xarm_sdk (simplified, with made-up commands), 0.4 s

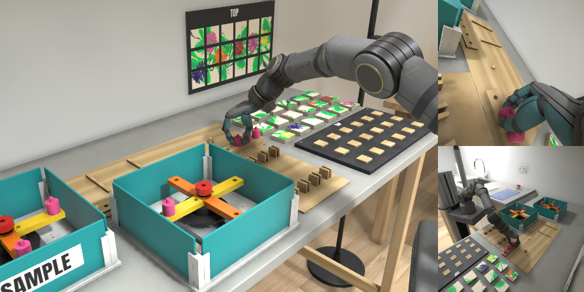R 615 -254 27, 0 0 -100, 100 8 0, 18, tips 13 22 105, 21 52 106, 6 54 105. Base. Camera 236 645 478, 39 -81 -43, -90 -43 0
arm.set_servo_cartesian([614.9, -254.3, 27.2, -179.9, 0.1, 94.5])
arm.set_gripper_position(190)
arm.move_thumb(12.7, 22.3, 104.6)
arm.move_index(20.6, 51.7, 105.8)
arm.move_middle(5.6, 54.2, 105.4)
base.move(0.0, 0.0, 0.0)

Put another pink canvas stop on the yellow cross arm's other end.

arm.set_servo_cartesian([614.7, -254.4, 27.2, -179.9, 0.1, 94.5])
arm.set_gripper_position(9)
arm.move_thumb(13.7, 33.1, 101.6)
arm.move_index(19.6, 48.0, 103.7)
arm.move_middle(4.6, 46.3, 103.6)
base.move(0.1, -0.1, 0.0)
